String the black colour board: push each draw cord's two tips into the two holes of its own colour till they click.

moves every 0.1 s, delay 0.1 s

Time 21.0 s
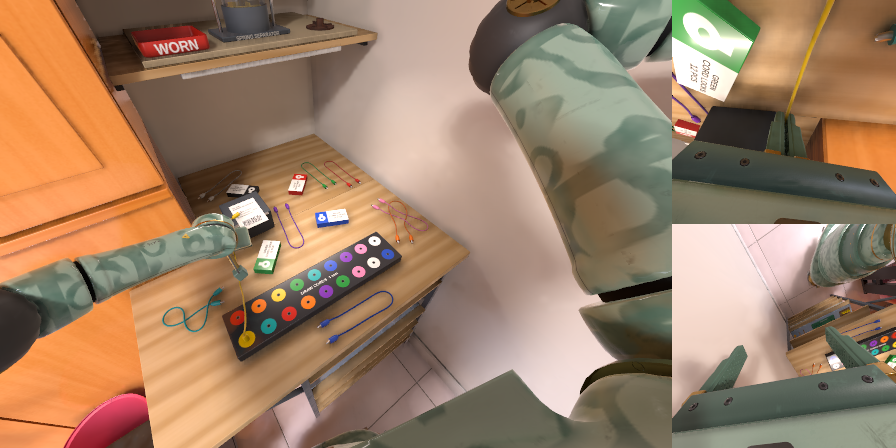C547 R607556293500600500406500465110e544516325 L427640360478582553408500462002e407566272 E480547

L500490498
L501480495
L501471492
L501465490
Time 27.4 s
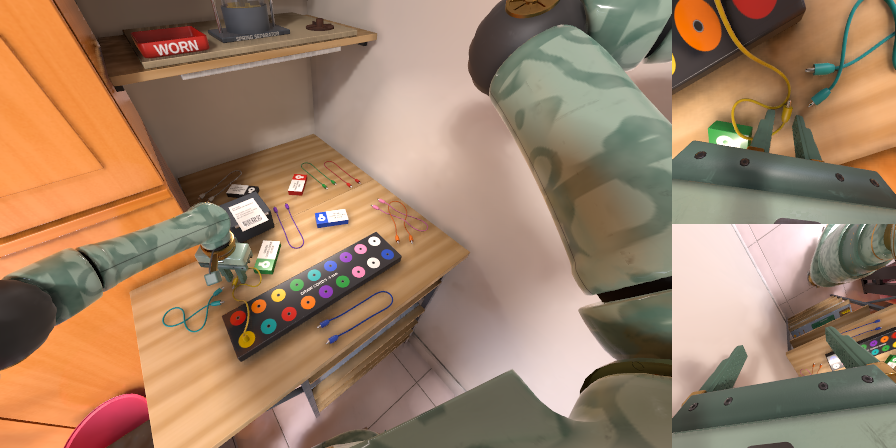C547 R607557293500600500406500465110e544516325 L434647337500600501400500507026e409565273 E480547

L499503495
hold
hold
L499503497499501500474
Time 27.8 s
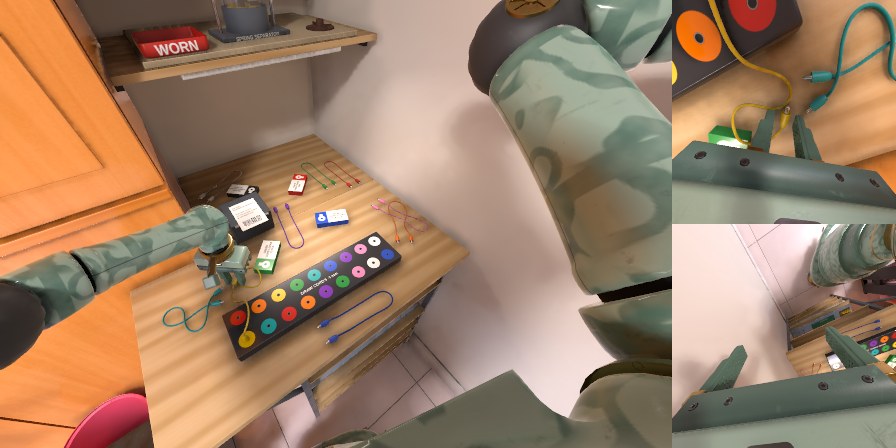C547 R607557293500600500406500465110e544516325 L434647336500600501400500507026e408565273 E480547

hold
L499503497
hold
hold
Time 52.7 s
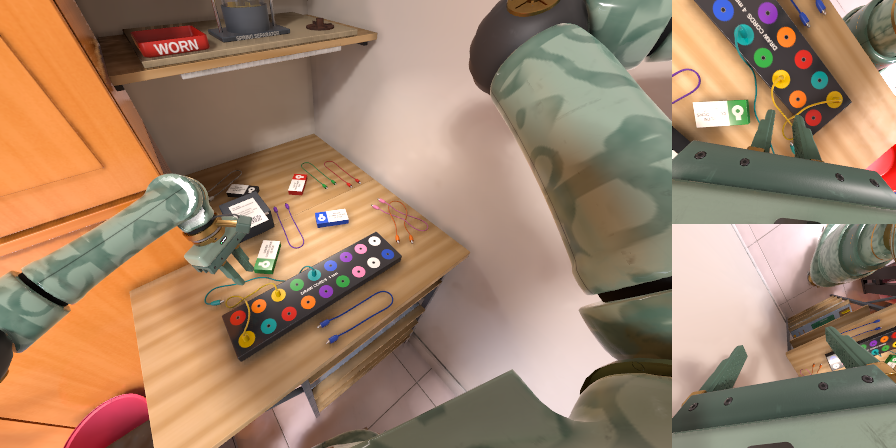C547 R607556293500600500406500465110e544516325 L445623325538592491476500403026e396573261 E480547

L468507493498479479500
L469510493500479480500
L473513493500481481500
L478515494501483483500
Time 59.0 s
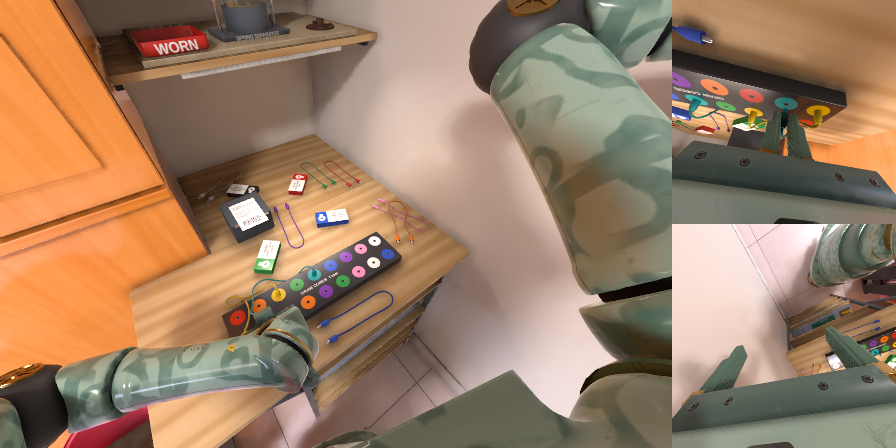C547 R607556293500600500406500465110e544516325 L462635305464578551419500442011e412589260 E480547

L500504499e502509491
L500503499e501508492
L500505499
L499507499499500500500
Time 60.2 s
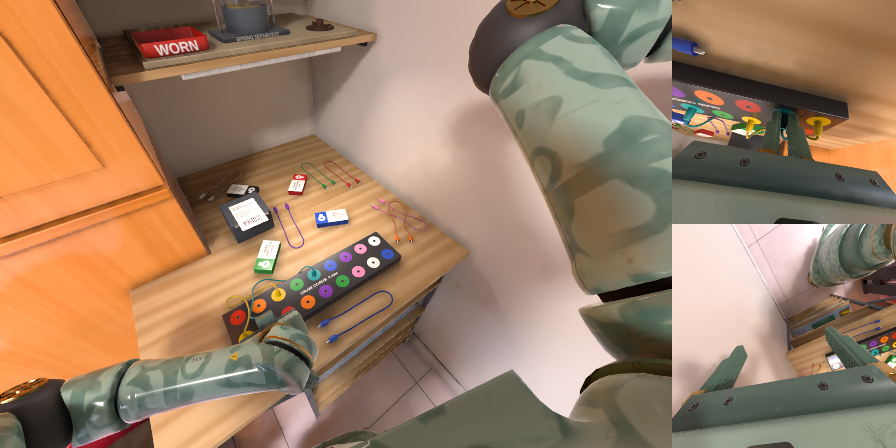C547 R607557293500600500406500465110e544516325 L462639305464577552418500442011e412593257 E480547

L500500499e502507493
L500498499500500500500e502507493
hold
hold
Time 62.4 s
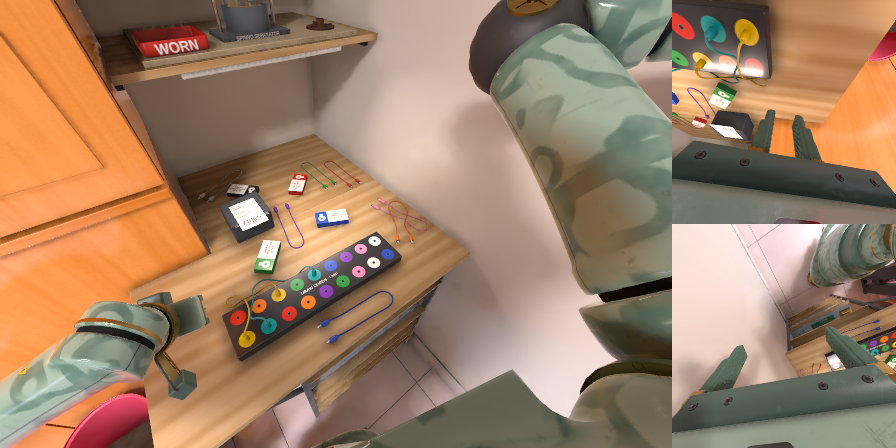C547 R607556293500600500406500465110e544516325 L423613299479585549409500459026e381582227 E480547

L448486499497506499500
L456488499498504500500
L464490499
L475493500
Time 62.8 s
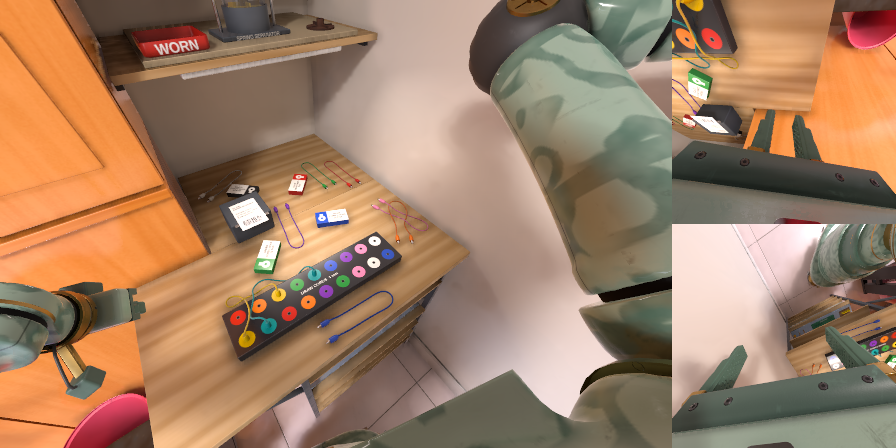C547 R607556293500600500406500465110e544516325 L404607299482586547406500465026e371570214 E480547

L488497500
L497499500500500500500
hold
L501500499
hold
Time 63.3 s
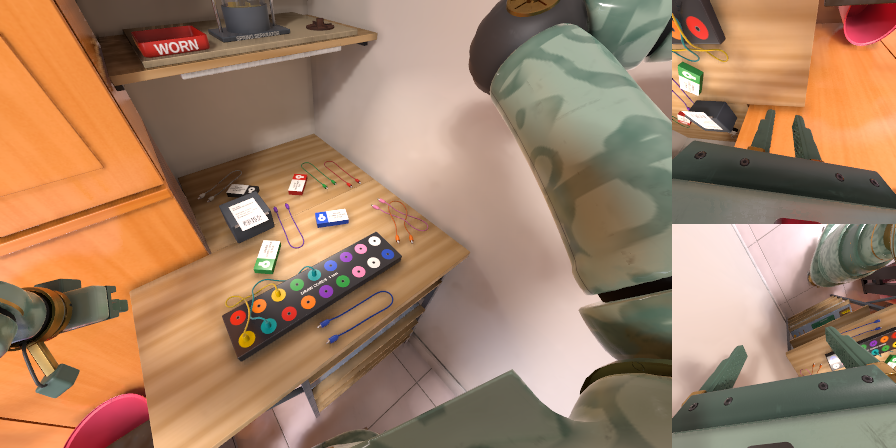C547 R607556293500600500406500465110e544516325 L401607299483586547406500465026e371568213 E480547

R501498497499499499500
R503495492497498497500e503508503
R505492487494497496500e507514505
R506489482491495494500e508519506
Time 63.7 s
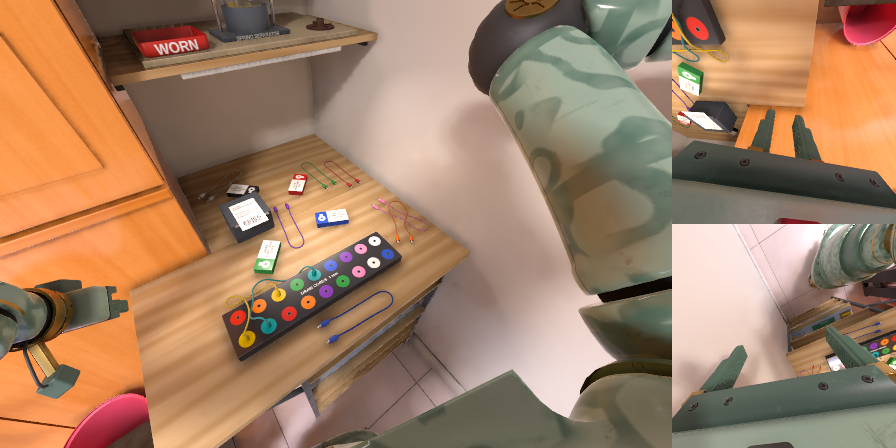C547 R608555291503600497407501463110e546519326 L401607299482586547406500465026e371568213 E480547

R505484478489494493500e509521506
R503478475486493492500e511527507
R501473474482491491500e515533506
R498469474479490490500e516537505
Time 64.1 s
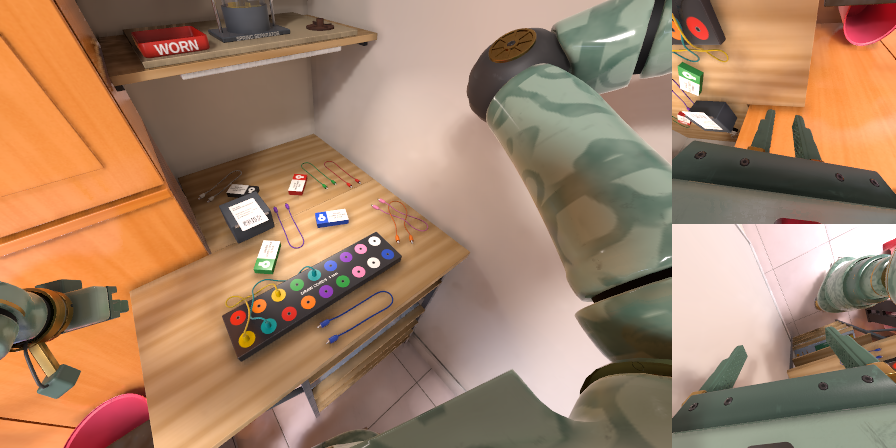C547 R610547281515597481411504454110e550530328 L401607299482586547406500465026e371568213 E480547

R492465475476490490500e518541503
R484461478473490490500e522546501
R476459484470490491500e525549497
R469461491467491492500e527549493
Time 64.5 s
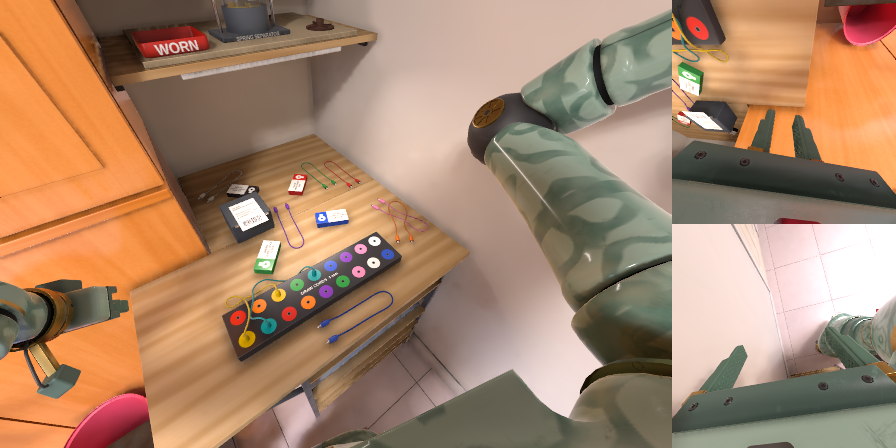C547 R606532272534581453420499440110e559547329 L401607298482586547406500465026e371568213 E480547

R461465498464492492500e529551488
R453473506462494493500e531551483
R448483512461496494500e534548478
R446495516460498494500e536544473
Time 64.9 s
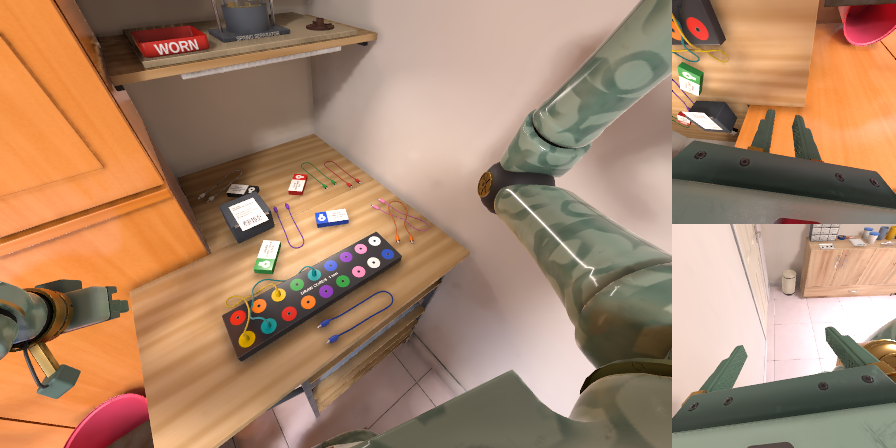C547 R588518272550542424426475437110e571568322 L401607298482586547406500465026e371568213 E480547

R443508517460501494500e537541468
R439523512462508494500e537534466
R429540502468518491500e538528464
R414561489482531484500e536518466
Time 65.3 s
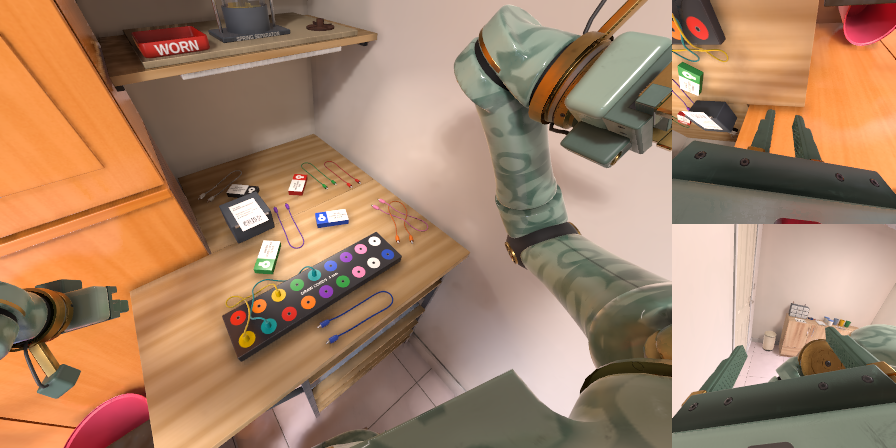C547 R563524278547488412419454463110e586584308 L401607298483586547406500465026e371568213 E480547

R403580482501541476500e531509473
R406592486515544471500e524502481
R418593500521541470500e518498488
R432590515522538472500e514496493
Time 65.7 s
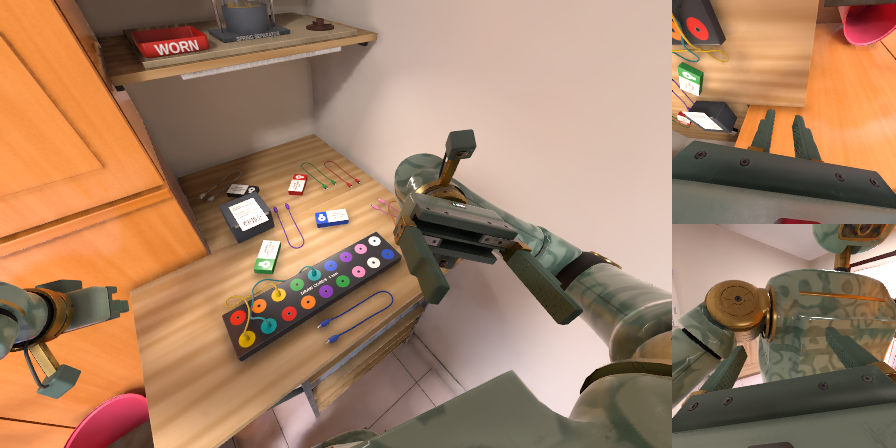C547 R525557272488484402402485514110e596586300 L401607299482586547406500465026e371568213 E480547

R446583526522535475500e511495495
R459578533521532478500e510495495
R470570536519529481500e509495496
R479561537518526485500e509496496
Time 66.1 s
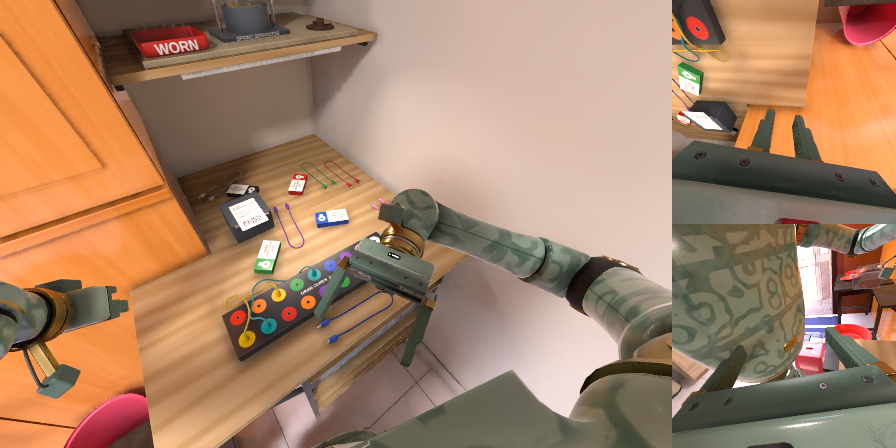C547 R504591282446522419417506556110e600585298 L401607299482586547406500465026e371568213 E480547

R486552536516522488500e507497496
R492543533514519490500e506497497
R496534528512515493500e506497498
R498524522509512495500
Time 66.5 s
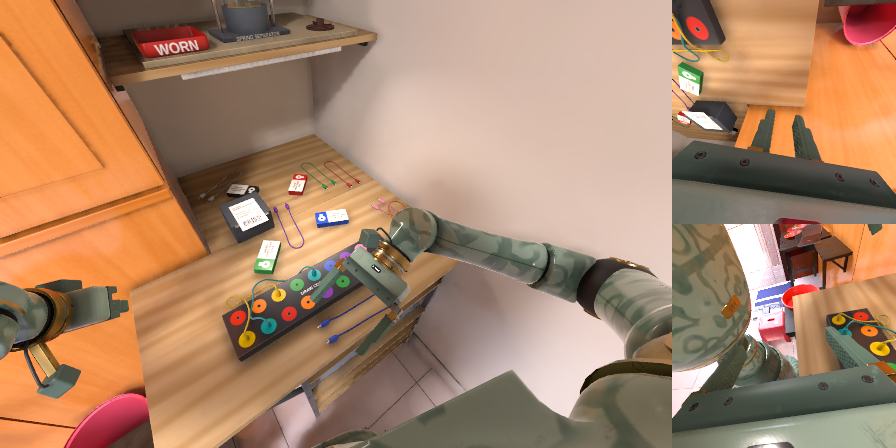C547 R498612295432547444439505579110e602584297 L401607299482586547406500465026e371568213 E480547

R499516516507509496500
R500510510504505498500
R500504504502502499500
hold
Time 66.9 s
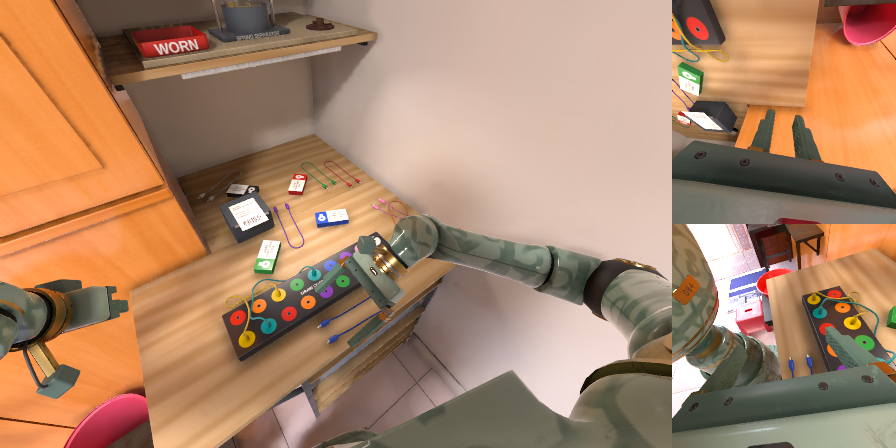C547 R498619301429554455447500585110e603584296 L401607299482586547406500465026e371568213 E480547

R500499500
hold
hold
hold
R500511500500500500460
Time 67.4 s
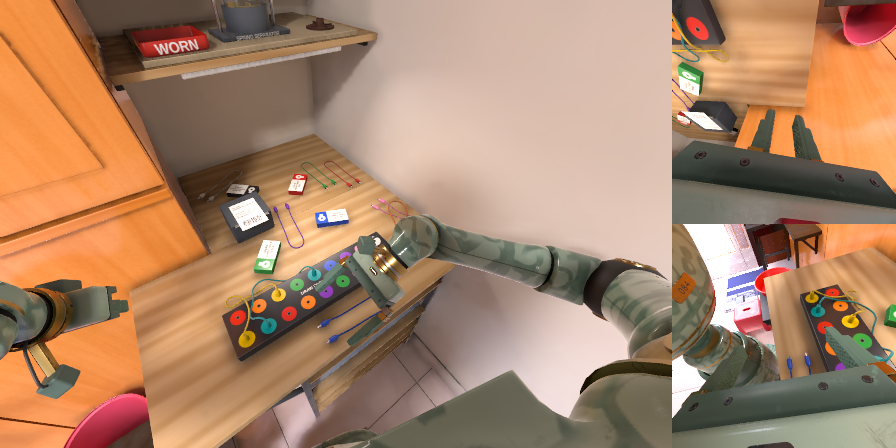C547 R498619301429555456447500585110e603584296 L401607298482586547406500465026e371568213 E480547

R500523500500500500460
R501530499500500500460
R501531500500500500460
R500528500500500500476
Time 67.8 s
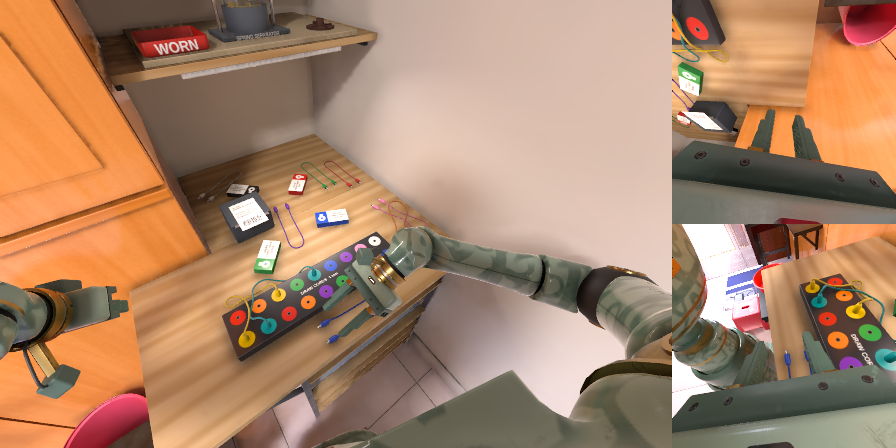C547 R498630301429554456447500585030e601588294 L401607298482586547406500465026e371568213 E480547

R500523500
R500517499
R501513499
R500507500
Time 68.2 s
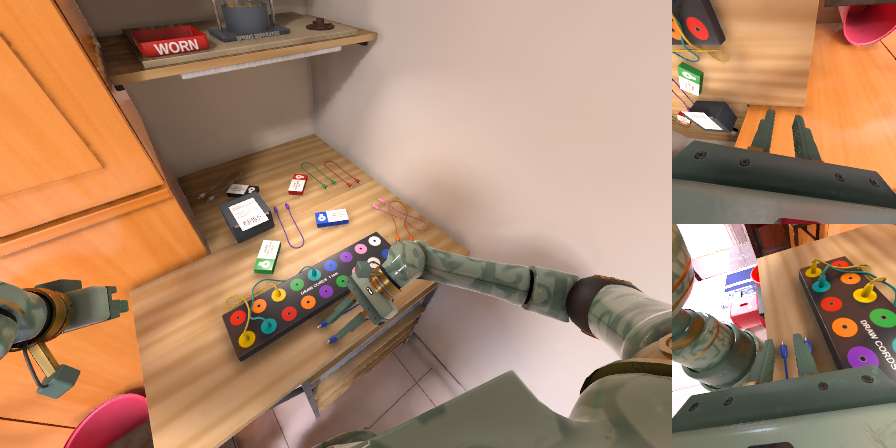C547 R498638301429554456447500585026e599591293 L401607298482586547406500465026e371568213 E480547

R500502500
hold
hold
hold
R500504496501501500500
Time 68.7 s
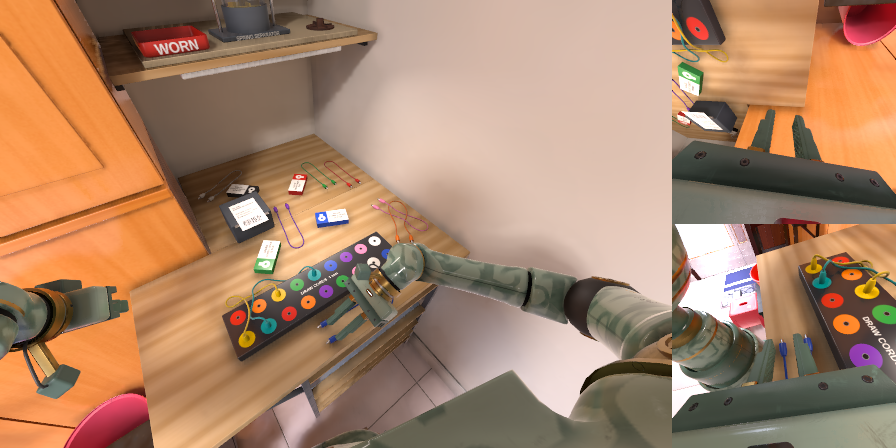C547 R498639301429554456447500585026e599591293 L401607298482586547406500465026e371568213 E480547

R499509493501502500500
R499511494
R500509497
R500508499
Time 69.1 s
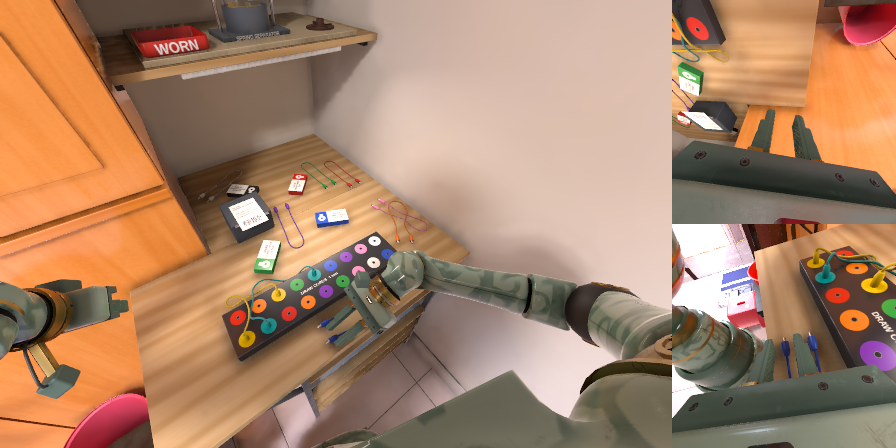C547 R497643299428555457449500586026e599592291 L401607298482586547406500465026e371568213 E480547

R500507500
R500506500
R500505500
hold
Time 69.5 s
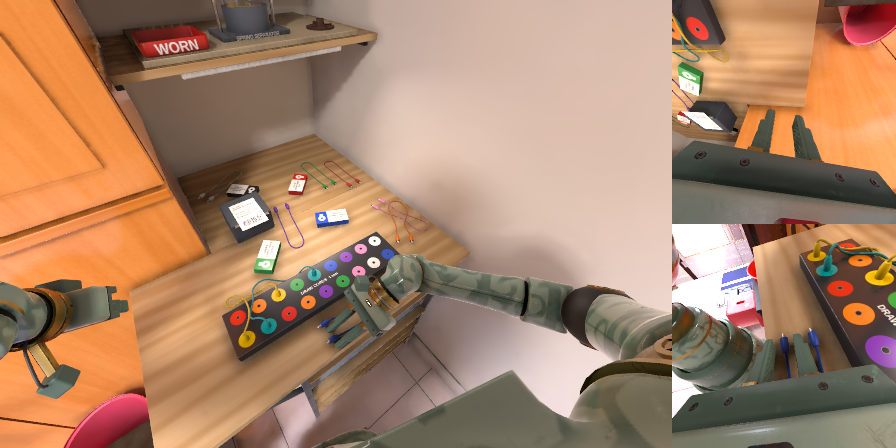C547 R497645299428554457449500586026e598593290 L401607299482586547406500465026e371568213 E480547

hold
hold
R500502500500500500473
hold
hold
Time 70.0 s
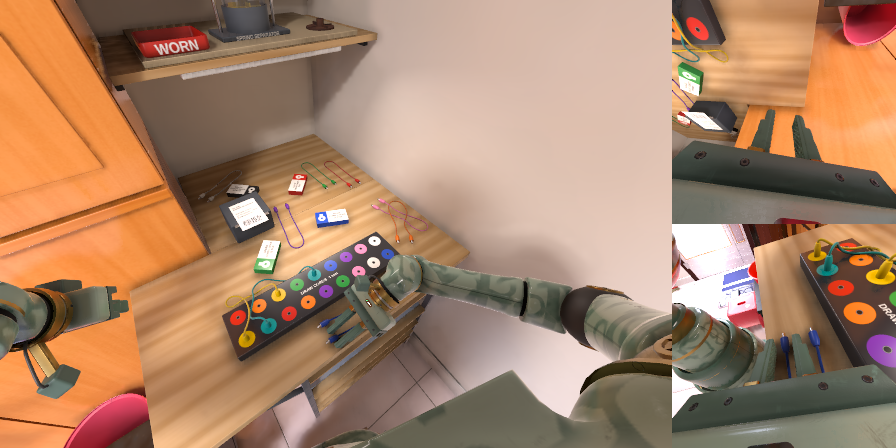C547 R497645299428554457449500586011e598593291 L401607299482586547406500465026e371568213 E480547

R499502501
hold
hold
R500493503502499500500
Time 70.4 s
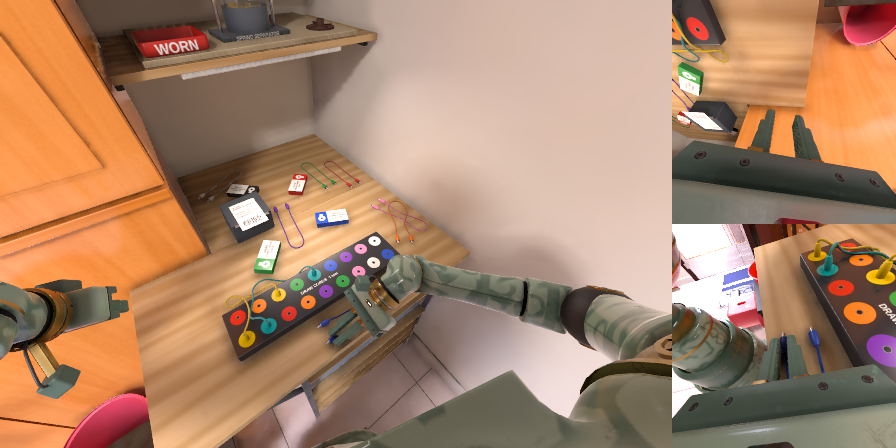C547 R497645299428554457449500586011e598593290 L401607299482586547406500465026e371568213 E480547

R499482506503496499500
R499473509504492494500
R499470512506488489500
R499469518508488482500
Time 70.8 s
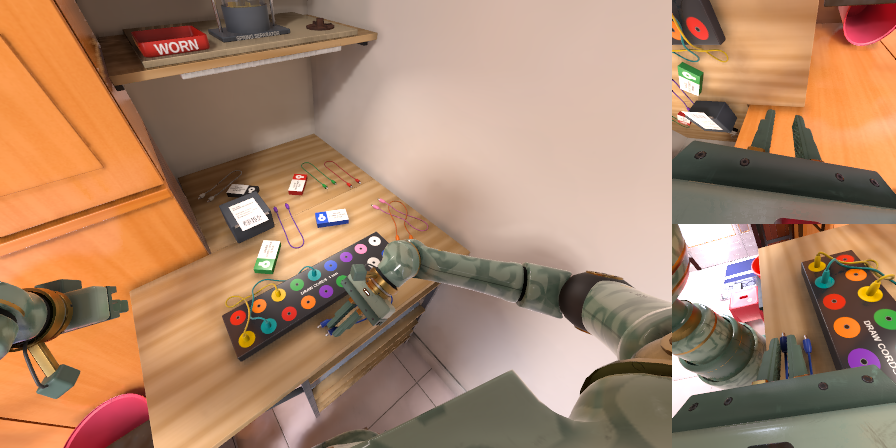C547 R497636303437562453440499580011e596588298 L401607299482586547406500465026e371568213 E480547

R498469524509489476500
R498474529509494473500
R498480532510499471500
R498487533511503471500
